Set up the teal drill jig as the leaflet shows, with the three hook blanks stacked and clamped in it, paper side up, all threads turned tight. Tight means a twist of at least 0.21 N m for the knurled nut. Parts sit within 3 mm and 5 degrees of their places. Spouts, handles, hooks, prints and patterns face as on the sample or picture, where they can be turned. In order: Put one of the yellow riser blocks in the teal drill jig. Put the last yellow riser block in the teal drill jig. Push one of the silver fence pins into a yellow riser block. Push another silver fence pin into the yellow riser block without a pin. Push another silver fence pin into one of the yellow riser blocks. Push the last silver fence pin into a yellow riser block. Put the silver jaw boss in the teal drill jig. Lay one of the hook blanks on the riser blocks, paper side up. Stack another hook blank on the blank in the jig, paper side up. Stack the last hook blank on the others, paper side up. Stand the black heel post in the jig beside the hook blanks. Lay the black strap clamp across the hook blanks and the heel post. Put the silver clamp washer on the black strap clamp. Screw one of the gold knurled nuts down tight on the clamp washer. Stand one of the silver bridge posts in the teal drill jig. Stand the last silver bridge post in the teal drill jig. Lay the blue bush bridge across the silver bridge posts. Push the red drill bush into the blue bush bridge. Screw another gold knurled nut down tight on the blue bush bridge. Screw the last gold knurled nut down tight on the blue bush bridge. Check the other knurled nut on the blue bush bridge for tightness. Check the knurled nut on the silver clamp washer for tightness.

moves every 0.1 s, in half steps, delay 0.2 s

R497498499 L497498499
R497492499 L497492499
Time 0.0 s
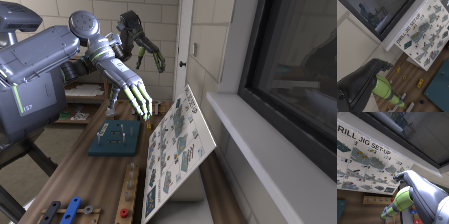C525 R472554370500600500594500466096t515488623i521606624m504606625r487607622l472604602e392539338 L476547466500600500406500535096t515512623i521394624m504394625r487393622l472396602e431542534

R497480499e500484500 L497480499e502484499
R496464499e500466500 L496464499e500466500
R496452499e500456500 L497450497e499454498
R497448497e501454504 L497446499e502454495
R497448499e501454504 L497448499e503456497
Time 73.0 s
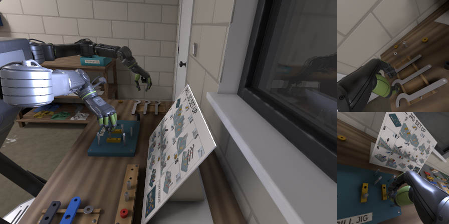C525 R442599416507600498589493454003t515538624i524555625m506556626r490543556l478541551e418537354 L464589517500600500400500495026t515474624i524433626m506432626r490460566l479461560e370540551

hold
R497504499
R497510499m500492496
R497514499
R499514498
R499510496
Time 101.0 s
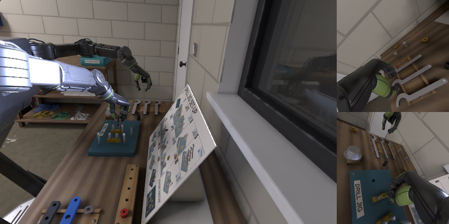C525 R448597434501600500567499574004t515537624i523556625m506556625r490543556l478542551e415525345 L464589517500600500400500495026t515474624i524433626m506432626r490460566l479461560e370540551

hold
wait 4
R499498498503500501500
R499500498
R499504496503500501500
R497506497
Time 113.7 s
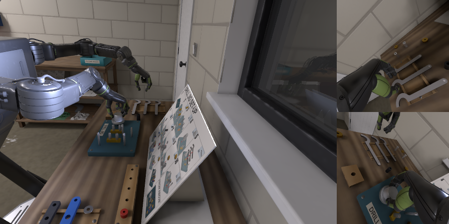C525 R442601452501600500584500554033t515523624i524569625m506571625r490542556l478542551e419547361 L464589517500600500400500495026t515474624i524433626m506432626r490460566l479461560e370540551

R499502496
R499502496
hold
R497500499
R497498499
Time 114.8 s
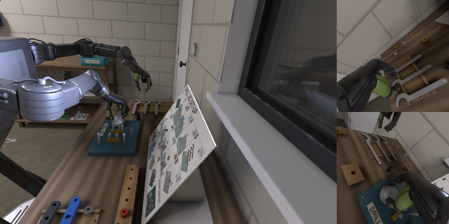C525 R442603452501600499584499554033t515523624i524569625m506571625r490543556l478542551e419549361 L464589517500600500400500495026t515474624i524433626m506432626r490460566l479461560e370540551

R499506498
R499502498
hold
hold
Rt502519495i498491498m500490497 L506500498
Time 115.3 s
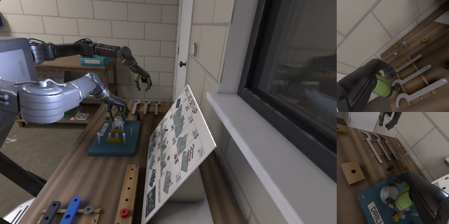C525 R442605452501600500584499554033t515523624i524569625m506571625r490543556l478542551e419550361 L464589517500600500400500495026t515474624i524433626m506432626r490460566l479461560e370540551

Rt501506499i499497499m500497499 L516504499
Rt500499500i500501500m500501500 L538516500502500499500
Rt500497500i500503500m500503500 L561528500504502501500
R497490499t500495500i500505500m500505500 L577542501508502499500
R499480496t500494500i500507500m500507500r500498503l501498502 L580552500510502499500
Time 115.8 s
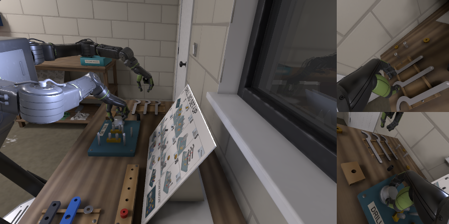C525 R442605452501600499584499554035t515521624i524571625m506572626r490543556l478542551e419550361 L468590517500600500400500495026t515474624i524433626m506432626r490460566l479461560e374541549

R497466492t500496500i500505500m500503500r500499503l501497504 L561556500508502499500
R497456484500502500500t500499500r500498506l500499504 L536550500
R497460465500514500500r500500504l500499503 L513534500504500499500
R495470449500526500500r500500504 L502516499
R498480446500534500500r500500502l501500502 L499504498
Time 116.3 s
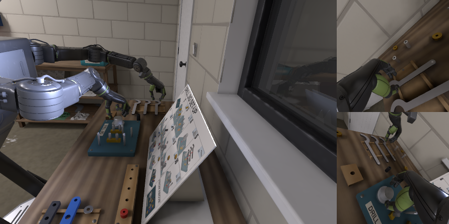C525 R442599450501600499584499554048t515515624i524578625m506578626r490541560l478540554e419546360 L486604518499600506400499496026t515474624i524433626m506432626r490460566l479461560e389547538

R498486452500536500500r500500502l501500502
R498490456500536500500r500500502
R497490461500536500500l500500502
R499490460498536501500r500499501
R497490461498536501500r500499501
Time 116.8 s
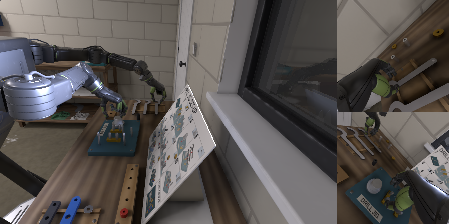C525 R441594436501600500597499523047t515516624i524578625m506578626r490541565l479539558e418544353 L487607518499600507400500496026t515474624i524433626m506432626r490460566l479461560e390548537

R497492459500536500500
R497492459500536500500
R498492456500536500500
R497492454500536500500
R497492448500536500500e497480486
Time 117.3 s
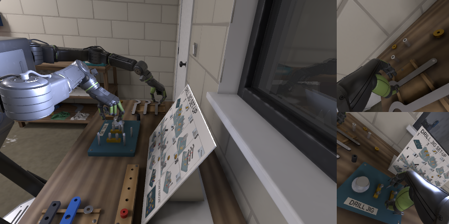C525 R441592427501600500600499493047t515516624i524578625m506578626r490540566l478539559e418543352 L487607518500600507400500496026t515474624i524433626m506432626r490460566l479461560e389548537

R497494442498536501500e494462481 Le503498497
R498492433498536501500e491454473
R498492425500536500500e486452465
R499492411500534500500e478450446
R500492401500532500500e469448441
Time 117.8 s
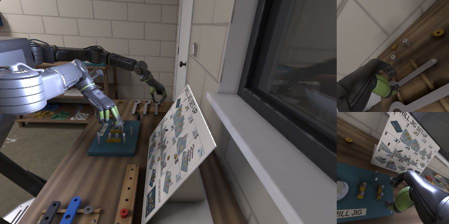C525 R441591413501600499592499460047t515516624i524578625m506578626r490540566l478539559e417536347 L487607518500600507400500496026t515474624i524433626m506432626r490460566l479461560e390548537

R499494392500528500500e461462429
R499494392500522500500e455482422
R499494392500514500500
R499494397498508501500
R499494405498504501500
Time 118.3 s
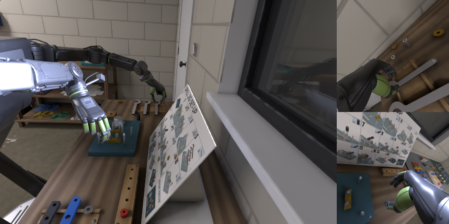C525 R441589386501600500577499436047t515516624i524578625m506578626r490540566l478539559e407526329 L487607518500600507400500496026t515474624i524433626m506432626r490460566l479461560e390547537

R498494420 L497498499
R500496445500500500500
R500496468
R498498488
hold
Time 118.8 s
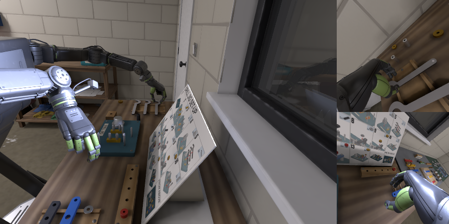C525 R441588364500600500574500433047t515516624i524578625m506578626r490540566l478539559e392528311 L486607518500600507400500496026t515474624i524433626m506432626r490460566l479461560e390548537

R498498501
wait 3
R498498501
R499498503
hold
hold
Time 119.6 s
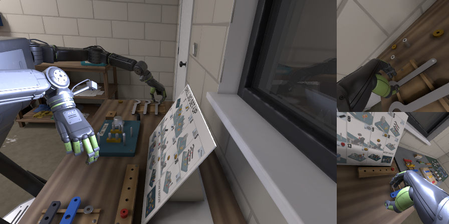C525 R441588362500600500575499433047t515516624i524578625m506578626r490540566l478539559e391528310 L486607518500600507400500496026t515474624i524433626m506432626r490460566l479461560e390548537

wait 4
L497500499
L495506498
L490514495
L487522494499498498500
L490522497
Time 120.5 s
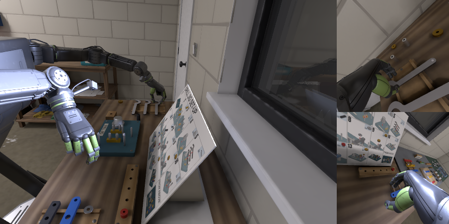C525 R441588362500600500575499433047t515516624i524578625m506578626r490540566l478539559e391528310 L486609518500600507400500496026t515474624i524433626m506432626r490460566l479461560e389548538

L496520499
L498512501
L497506499
hold
hold
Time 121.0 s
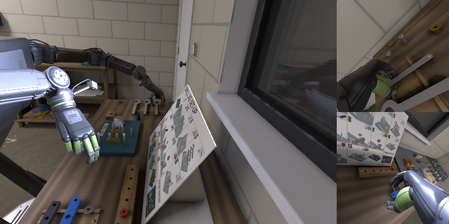C525 R441588362500600500575499433047t515516624i524578625m506578626r490540566l478539559e391528310 L485613517500600507400501496026t515474624i524433626m506432626r490460566l479461560e389550538

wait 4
Lt500490500i500506500m500511500
L497496499499500503500
Lt500495500i500506500m500506500
L497498499500500500500t500500499i500506500m500499499
Lt501487496i499506498m500508496r500500499l500500499
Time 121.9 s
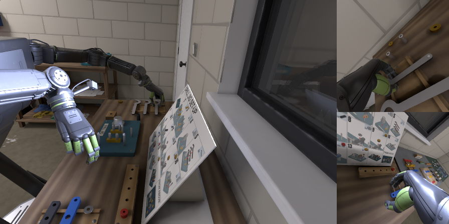C525 R441588362500600500575499433047t515516624i524578625m506578626r490540566l478539559e391528310 L485613517499600506400499496014t515468625i524438626m506439627r490460566l479461560e389550537

Lt503475491i498509496m499513494r500500497l501500497
Lt503477492
L496494501t503480493m499510496r500500497l501499497
L498488501i499508497r500500497l501500497
L497480499t502481493r500500497l501500498
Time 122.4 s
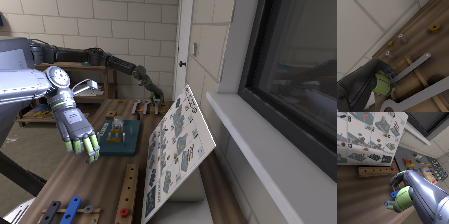C525 R441588362500600500575499433047t515516624i524578625m506578626r490540566l478539559e391528310 L485614517499600507400500496011t515466624i523440625m506441625r490460564l479461558e389551538

L498466494r500500497l500500498
L495454487e504478501
L490442463t502478492i498511496m500511495r500499497l500500498e501472502
L481436437t502475490i498512495m500512494l500499498e506472498
L474442418497500499500i498513495m499513494e507478496
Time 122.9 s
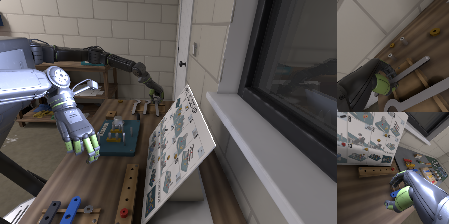C525 R441588363500600500575499433047t515516624i524578625m506578626r490540566l478539559e391528310 L484606515499600507400500496011t515466624i524439625m506441625r490460559l479461554e388546539

L468452407i498512496r499499498l500499499e513484489
L465462404l500499499e514488487
L465468402496502499500e520486483
L460474402m500512495r500498499l500499499
L458476402496500499500
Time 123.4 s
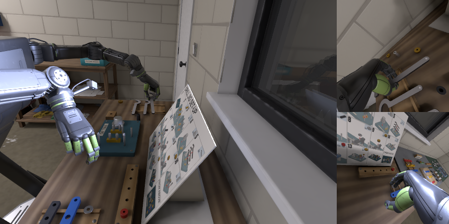C525 R441588362500600500575499433047t515516624i524578625m506578626r490540566l478539559e391528310 L477595495500600506400501496011t515466624i523439625m505441625r490458557l478459552e390542537

L456478401495500498500t501476490m500511495
L453484404496502499500
L449490405496502499500t501477491i499511496e529496467
L448494408495502498500e528496465
L442498410493502498500e528500463
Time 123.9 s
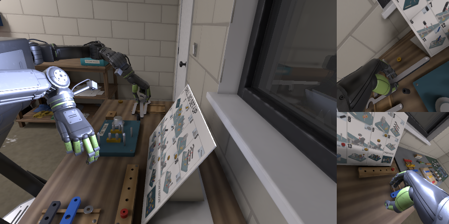C525 R441588362500600500575499433047t515516624i524578625m506578626r490540566l478539559e391528310 L466590469501600502400501497011t515466624i523439625m505441626r490457556l478458551e396541531

L438506416494502500500
L438518428496502499500t501478492m500511495
L443526445496502499500
L457530468
L475528488t501478492m500510496
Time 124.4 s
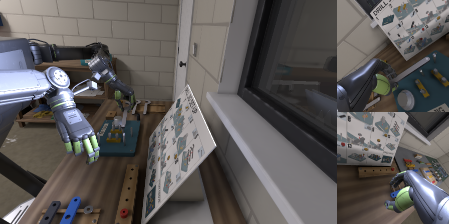C525 R441588362500600500575499433047t515516624i524578625m506578626r490540566l478539559e391528310 L449592444503600497400503498011t515466624i523439625m506441626r490457556l478458551e404543520

L489518498
L496508501
L498502501
Lt501480493i499509497
hold
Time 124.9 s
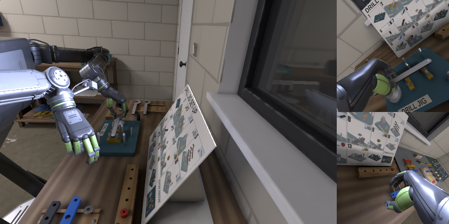C525 R441588362500600500575499433047t515516624i524578625m506578626r490540566l478539559e391528310 L445598441503600497400503498011t514466624i523440625m506440626r490457556l478458551e405546518

R498498501 Lt501483494i500503499m499514494
L499496503499500498500t501484494m499514493
Lt501485494i500502499
Lt501486495m500513494
hold
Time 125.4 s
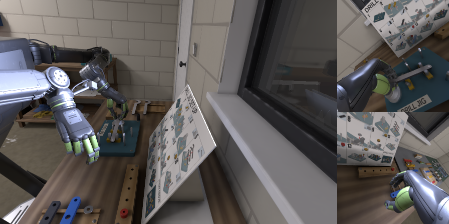C525 R441588362500600500575499433047t515516624i524578625m506578626r490540566l478539559e391528310 L445598440503600496400503499008t514464624i523444624m506439627r490457556l478458551e404546518

Lt502484494m499514493
hold
hold
Lt502483493i499503499m500515492
Lt502482493
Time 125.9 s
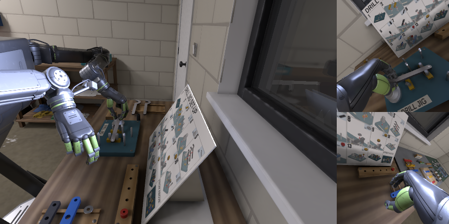C525 R441589362500600500575499433047t515516624i524578625m506578626r490540566l478539559e391528310 L445598441503600496400503499008t514464624i523444624m506439627r490457556l478458551e404546518

L498498505
Lt502481493i499504499m498516492
Lt502480493
hold
hold
